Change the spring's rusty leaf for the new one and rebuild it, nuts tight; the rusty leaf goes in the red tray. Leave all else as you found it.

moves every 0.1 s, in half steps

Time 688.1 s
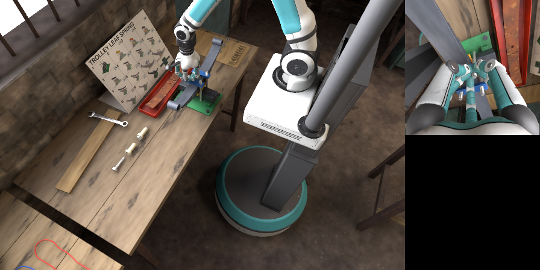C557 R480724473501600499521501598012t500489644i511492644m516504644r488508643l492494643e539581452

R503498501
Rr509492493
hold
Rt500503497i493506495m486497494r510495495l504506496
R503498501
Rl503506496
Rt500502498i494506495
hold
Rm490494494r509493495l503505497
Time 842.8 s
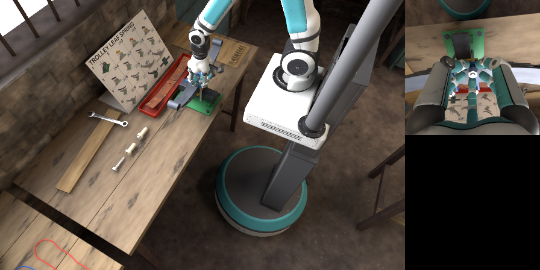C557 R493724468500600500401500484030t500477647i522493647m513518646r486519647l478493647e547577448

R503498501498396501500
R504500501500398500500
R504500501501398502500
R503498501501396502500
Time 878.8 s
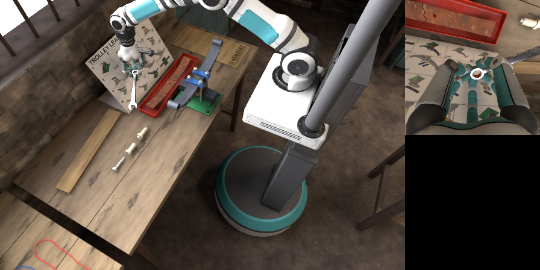C557 R420722482501600493408498460019t500487644i523492646m515521646r492511645l490497644e506614459

R514498540496450499500t502508495
R514496542497452499500t502508496r514491491
R515496539497452499500t502508496
R517498538497450497500t502508496
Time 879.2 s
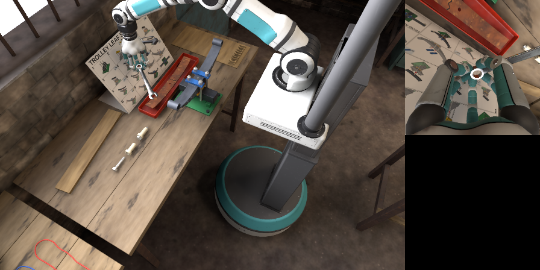C557 R422722491505600492429498429019t500487645i523492646m515521646r492511645l490497644e506616463

R518498540497450497500t502508495l507505496
R517498538497452497500t502508495
R523502537497454497500t502508495
R526504531497458499500t502508496
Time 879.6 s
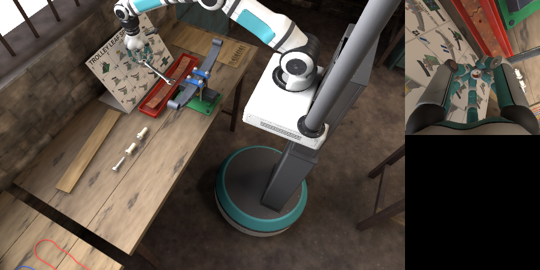C557 R426722499510599493460497408019t500487644i523492646m515521646r492511645l490497645e506619467

R525506519497470499500t502508496
R523506507499484498500t502508495
R518504502t502508495
R509500501t502508495i475515481
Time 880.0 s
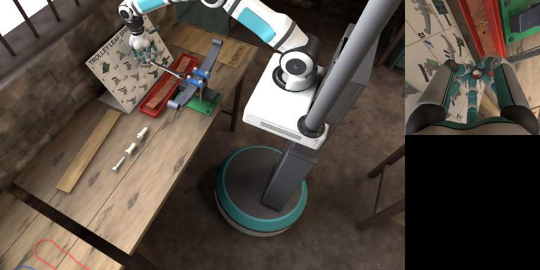C557 R430724502512599494474497403019t500487644i523492646m515521646r492511645l490497645e507618468

Rt502508496
Rt502508496
Rt502508496
Rt502508495
Rt502508495
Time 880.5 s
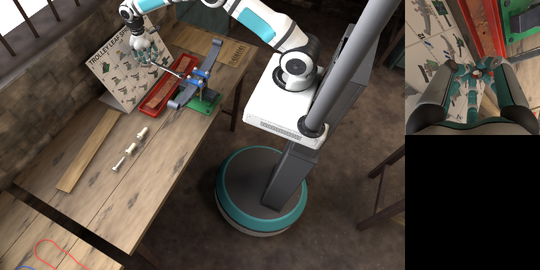C557 R430724502512599494474497404019t500487645i523492646m515521646r492511645l490497645e507618468

R507500508498504501500t502508495
R511502515498508501500t502508496
R513504519498508501500t502508496
R510502516499506503500t502508496l507505496
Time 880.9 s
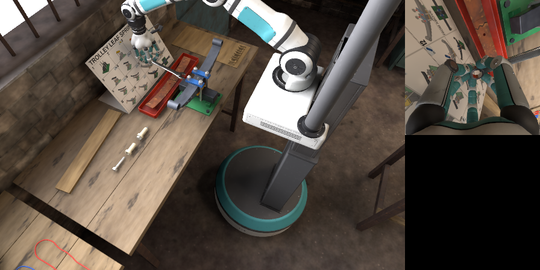C557 R432725504511599493470496405019t500487645i523492646m515521646r492511645l489497645e508618470

R508500510498504501500t502508495
Rt502508495
Rt502508495
Rt502508495
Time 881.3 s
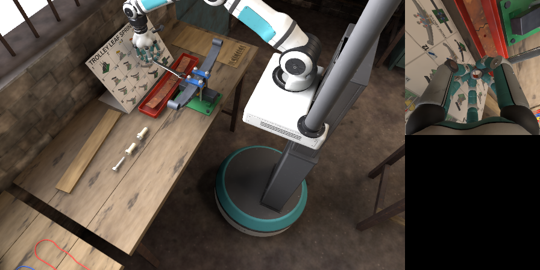C557 R432726506510599492468495405019t500487644i523492646m515521646r492511645l489497645e509618471

Rt502508496
R508498499t502508496r515491490
R512498498t502508496
R514496497t502508495
R513496495t502508495
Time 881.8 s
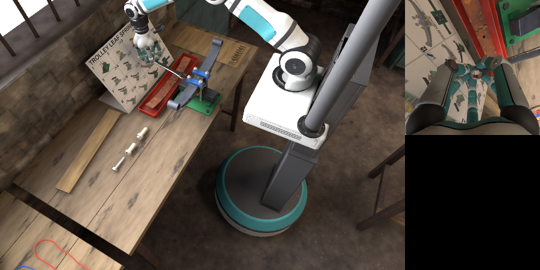C557 R434726505510599492468495405019t500487645i523492646m515521646r492511645l489497645e509616470

R513496495t502508495l506505496
R513498495t502508495
R514498497t502508496
R514496497t502508496
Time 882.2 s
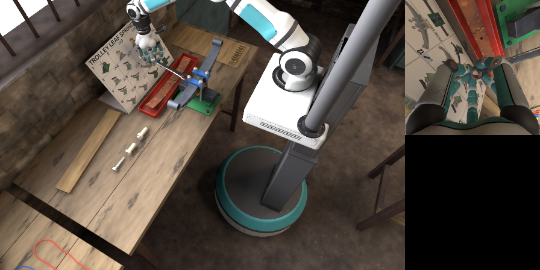C557 R436726504510599492468495405019t500487644i523493646m514521646r492511645l489497645e510614470

R514496497t502508496
R514498497t502508495
R514498497t502508495
R512496498t502508495
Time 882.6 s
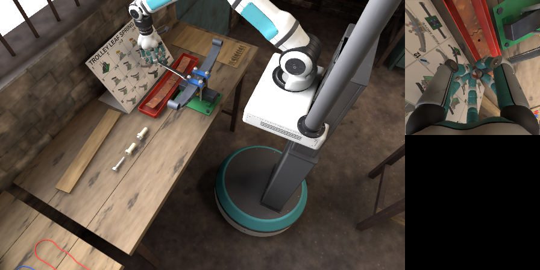C557 R439726503510599492468495405019t500487644i523493646m514521646r492511645l489497645e512612469

R513496495t502508496
R511498496t502508496l506506497
Rt502508496
Rt502508495
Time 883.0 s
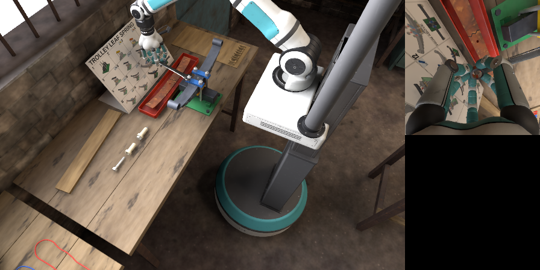C557 R440726503510599492468495405019t500487645i523493646m514521646r492511645l489497645e513610469

Rt502508495
Rt502508495
R508496504500504500500t502508496l507505496
R515496512500508500500t502508496
R522498522498516501500t502508496
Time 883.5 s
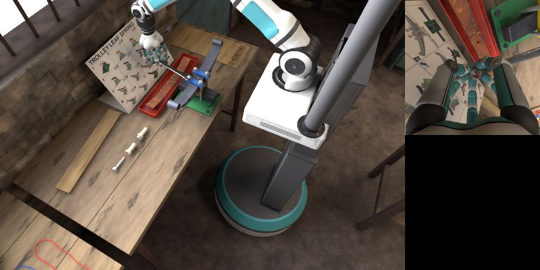C557 R441726504509599492465496406019t500487645i523493645m514521646r491511645l489497645e513610470

R532498531497526499500t502508495
R540498537499530498500t502508495
R548498541499530498500t502507496i475514482r516489489l508504495
R549498545499526498500t500510493i481504489m487474485r515479483l521503484
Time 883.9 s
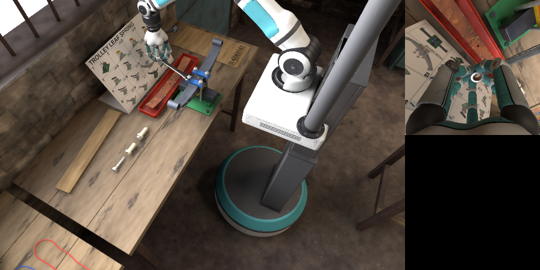C557 R445726508506599489447494416025t500492641i516499642m512528647r487518648l489500645e516607472

R545498544501518497500i485501492r518475482
R540500537501510497500t500505497i490499495m488466483r520472480l518501487
Ri493498497m488457481r517482485l514500490
Rr515482485l513500491
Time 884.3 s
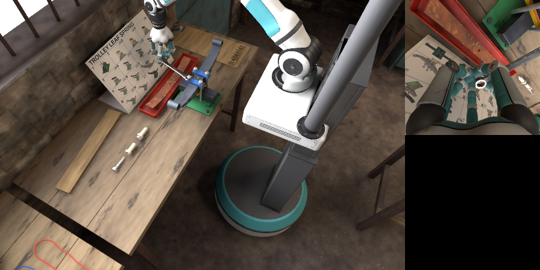C557 R450725511505599488439494421032t500493640i509500638m508550649r490512645l495502640e519606474

hold
R503498501500500500500
hold
Rt500505496l512502491
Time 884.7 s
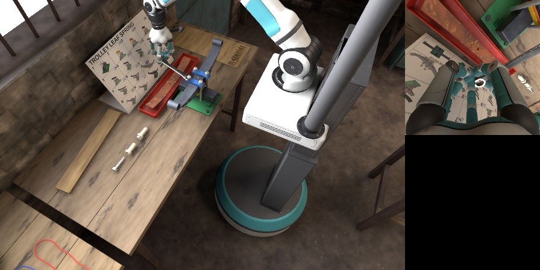C557 R449725510505599487438493422029t500493641i509500639m509545649r489511645l495501641e519606474

Ri493500496
Rt500505496l511503491
Rt500503497i495500497m491455483r514485487l509503493
R515500520t500497501i503497502m496463490r508492493l501501499
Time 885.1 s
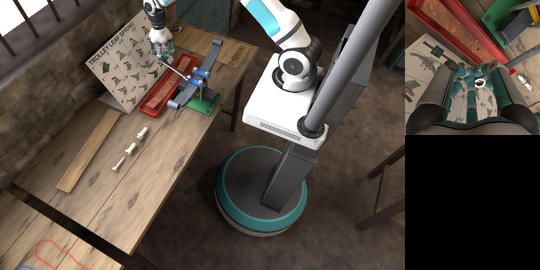C557 R449725510505599487438493422030t500492640i509500639m509544649r489510645l495501640e519606474

R522500535504498499500t500491504i511495506m502471495r503499499l492499504
R527500542505498496500t500491504i512495506m503471495r502500499l491499504
R524500534m501467495l492500504
Rt500502499i498500499m495455491r505494495l501503499
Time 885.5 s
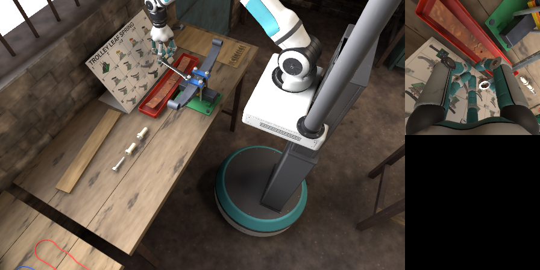C557 R451725514506599489438495422046t500483644i520495644m515559649r491512645l488499644e519607475

Rt500511495i486504492m487444484r510486489l513506491
Rt500515492i481505488m484438480r512483486l518507486
Rt500511495i485504491m484439480r509484489l514507489
R510500511502492499500t500503498i498500499m489446485r502490495l505505495
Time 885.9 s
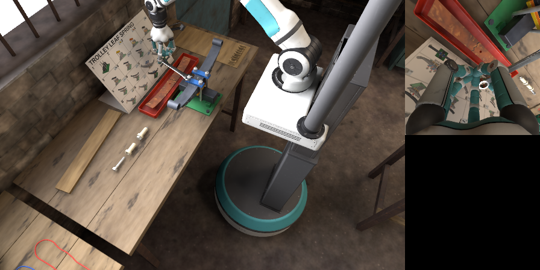C557 R451725513506599489438495421033t500491640i509499638m512555649r502509640l494501640e519606475

R503502508502486499500t500496503i507496505m496455492r494498502l497501502
R498502505504484499500t500492504i512495507m501462495r491503505l491499505
R495500504504484499500
R499500503501488497500t500501499i500499500m496458491r498496499l502502498
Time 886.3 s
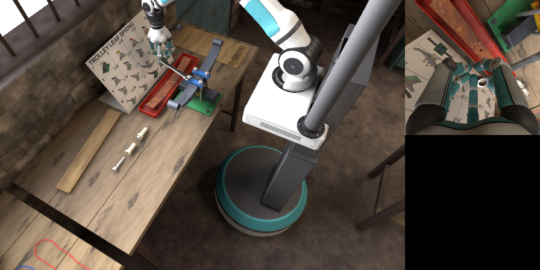C557 R448726512507599490446495416037t500484644i519495644m513549650r495511644l486500645e517608474

Rt500510494i487504492m489452484r506488491l514505490
R510500509t500514492i481506488m486450480r510484487l520506486
Rt500510495i486504492m487452481l516506488
Rt500503499i497500498m491459486r500495498l508505494
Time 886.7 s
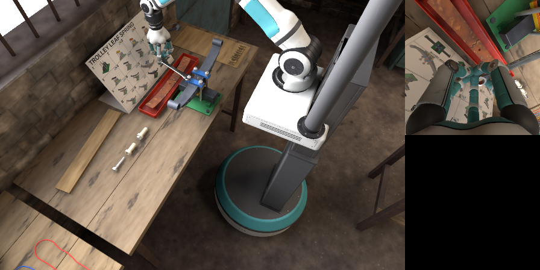C557 R448726511508599490447495415022t500492640i511498640m510543649r502504638l491500642e517608474

Rt500496503i505497503m498468492r494503504l499501500
Rt500492504i510495505m502473495r490507507l493499503
R506500513502496499500t500493504i509496505
R502500506502492499500t500498502i503499502m499469494r493504505l499501501
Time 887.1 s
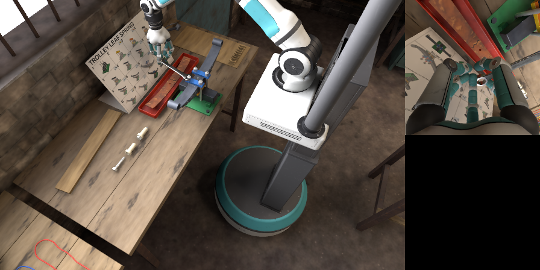C557 R447726511508599490448495415032t500485644i520494644m512545649r495508642l484499645e517608474

R497500499502488499500t500507496i490503495m492460488r502495497l512504493
R496500495502488499500t500514491i481506488m486454480r509486488l521506485
R499498496502490499500t500512492m486457481r509488489l520506486
Rt500506497i492502495m488463484r506494494l514508490
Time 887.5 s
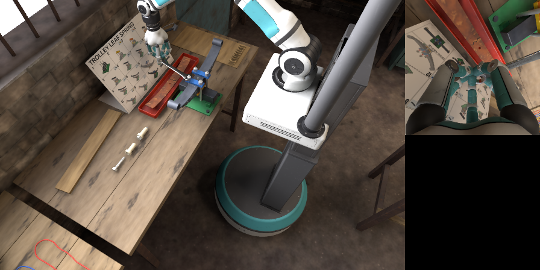C557 R445726509509599491454496411018t500492641i510498639m512536649r497502639l488497643e515609472

Rt500499501i502498502m493472491r501502501l505506497
R506500506500498500500t500493504i511496506m499480496r496509506l496503502
Rt500493504m500480496l496503502
hold
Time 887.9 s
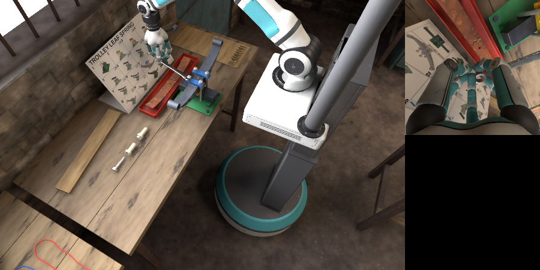C557 R445726509508599490454495411025t500485645i519494644m513537649r495504641l483498646e515609473

Rt500503498i496501498m494472491r502502500l507505495
Rt500511494i485504492m488465485r508495494l517506488
R504498501502496499500t500514491i481506488m486461481r510492491l521507484
R501498497502492499500t500510494i486504491l518507486
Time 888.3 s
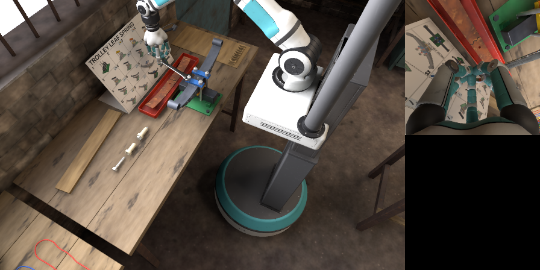C557 R444726509508599491456496410016t500491642i510498639m513534649r497501638l487497643e515609472

R501500497t500504498i497500498m489469487r504500498l511507492
R504500501500496500500t500497502i505498504m495478493r498507504l502505499
Rt500493503i511496506m499483496r495512507l496503502
hold
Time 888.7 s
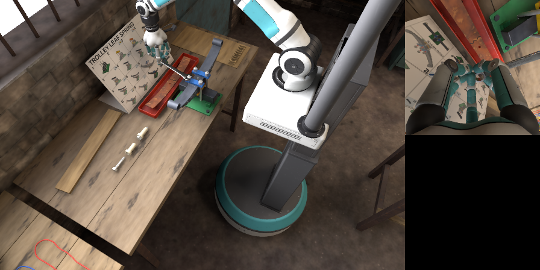C557 R444726508509599491458495410021t500486644i516495643m514534649r496501639l483498645e515609472

Rt500498501i504498502m497482495r497511506l501503499
Rt500507496i491502495m491473489r503503500l512505492
Rt500514492i481506488m486466482r508496494l521507485
R504498501t500513492m485465481r508496494l521507485
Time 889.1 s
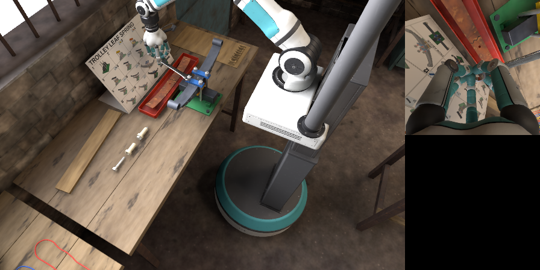C557 R444726508508599491458496409016t500490642i511496640m514531649r497500637l485498644e515609472

R504498499500496500500t500507496i492503495m487469484r505499498l517507489
R504498499500494500500t500501500i501500501m492477491r500507504l508505496
Rt500494503i510497505m498485496r495514508l499502501
R504500501t500494503m499485496
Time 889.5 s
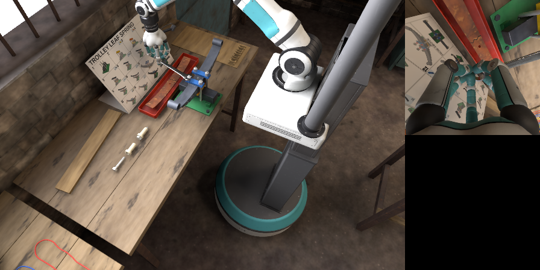C557 R444726508509599491460496409019t500487644i515495643m514532649r496500637l484498645e515609471

hold
Rt500504498i496502498m493478491r500507503l509504495
Rt500512493i485505491m487470485r506500498l519506488
Rt500514491i481506488m485467481r508497495l523507484
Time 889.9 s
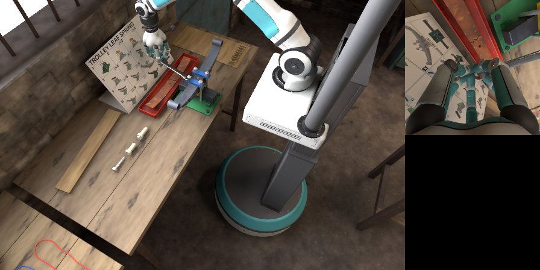C557 R443726508508599492460496409016t500490642i513495641m514530649r496500636l485498645e514609471

R506498500t500510494i486505491m485469482r507498497l521507485
R504500499501496497500t500504498i495503497m489475488r503504502l514506491
R501500496502492499500t500498502i504501502m495483494r498511507l505503498
R497502492500492500500t500494503i509499504m498487496r495515509l500502500
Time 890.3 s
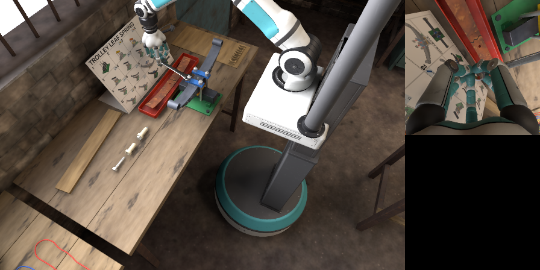C557 R443726507509599493463496407017t500488643i513494642m514530649r496499636l484498645e514610471

R497500492500492500500
R498500494t500499500i503500501m496484494r498513507l505503497
Rt500508496i491504495m490476489r503505502l515505491
Rt500515492i481506489m485469482r508498496l524507484
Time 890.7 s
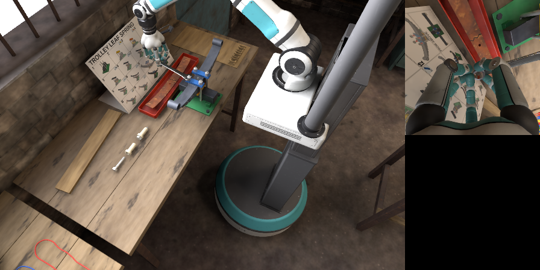C557 R442727506509599493465497406016t500489643i516494643m514528648r495499636l484500645e513610470

Rr508499497
Rt500507495i489506493m487475485r505503500l519504488
Rt500488503i505500500m503499499r497506500l494495501
Ri505502500r498506501l495495501
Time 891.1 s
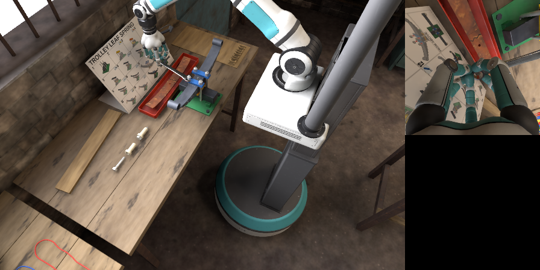C557 R442727506510599493465497406019t500485643i514491642m514528648r495498633l484501644e513610470

Rt500488504i506503500r498506501l495494501
Ri506504500r499507501l493495502
Ri506502500m501497500r499507501l494496502
Ri505500499r498507502
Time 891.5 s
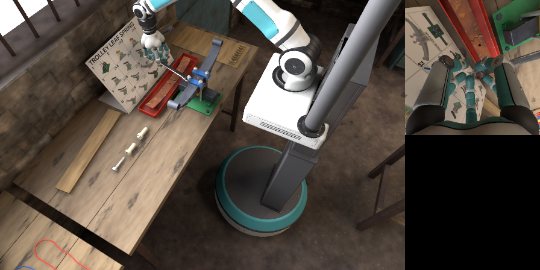C557 R442727506510599493465497406028t500476647i521494642m516529648r492503633l477495647e513610470

Ri504497499m502497499r497509505
Ri503495499r495507505
Ri503496500m502498499r495508505l500499500
Rr495507505l501499500
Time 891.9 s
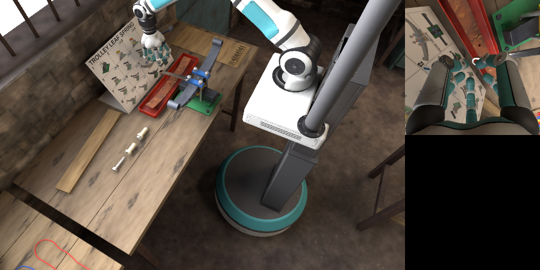C557 R442727506510599493465497406033t500476647i525490641m517527647r486511638l476493647e513610470

Ri498501502m501500500r496508505
Ri496503501r501504503
Rr503502502
Rt500506500i497503501m498494499r505498500l505501500
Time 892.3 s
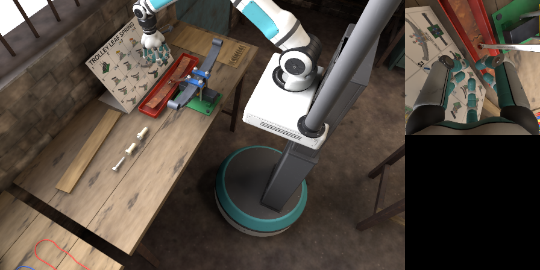C557 R442727506510599493465497406036t500476647i522492642m518527647r486516642l477493647e513610470

Ri499501501r504497500
Ri500501502r504497500
Ri502500502r503497500l505502499
Ri502500502m499499500r503497500
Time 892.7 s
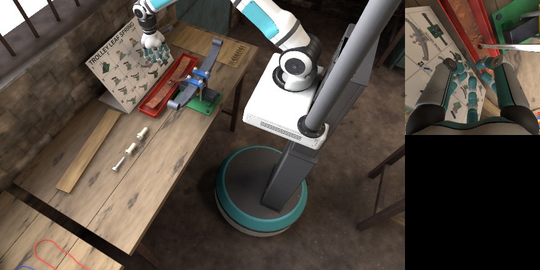C557 R442727506510599493465497406025t500482647i523493644m516522646r491513642l483494647e513610470

Ri502499502r501498501l503501500
Ri502499502
Rr499501502
Rr499502502
Rr499502502
Rr499502502
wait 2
Rt500504500i497501500m498498500r501499501l502500500
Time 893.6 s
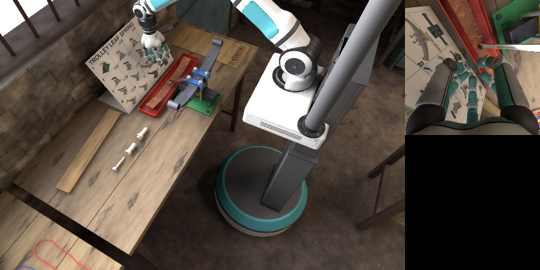C557 R442727506510599493465497406026t500482647i525492647m516521646r489515646l485495647e513610470

Ri493502500m496495501r502497501
Ri490503500m494492500r502497500
Rt500501499i497501499m498497499r501498499l502501499
Rt500504498i495502497m497496497r504494497l506502497
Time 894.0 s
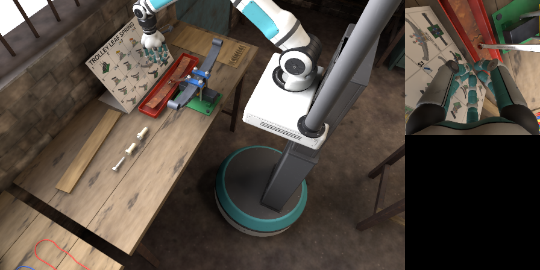C557 R442727506510599493465497406016t500486646i518494646m511515646r491512646l487495647e513610470

Rt500499500i496501500m497496500r500499500l500501500
Rt500499501r500501501
Rl498499501
hold
hold
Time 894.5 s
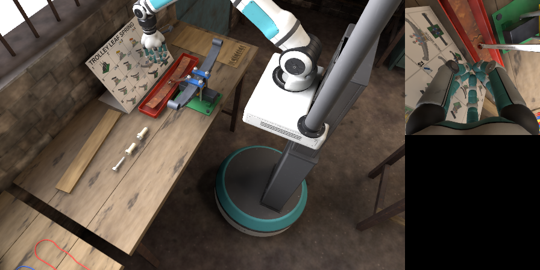C557 R442727506510599493465497406013t500485647i514495647m508512647r492512647l486495647e513610470

Rl499500500
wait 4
R506498504500502500500
R509498508500504500500
hold
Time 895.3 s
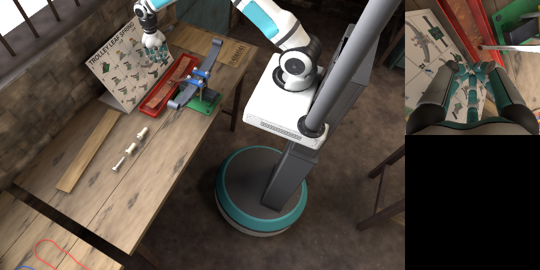C557 R443727507510599493464497407013t500485647i514495647m508512647r492512647l486495647e513610471

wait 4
R502498499
hold
hold
hold
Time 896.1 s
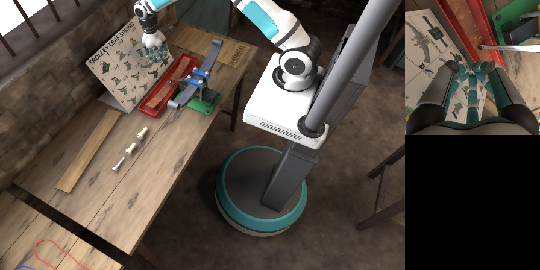C557 R443727507510599493464497407013t500485647i514495647m508512647r492512647l486495647e513610471

R505498502500504500500
R506498506500506500500
hold
R505498502
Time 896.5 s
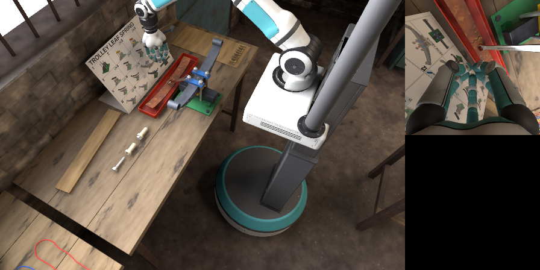C557 R443727508510599492461497408013t500485647i514495647m508512647r492512647l486495647e514610471

hold
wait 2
R505498502500502500500
R508498506500504500500
R506496506500504500500
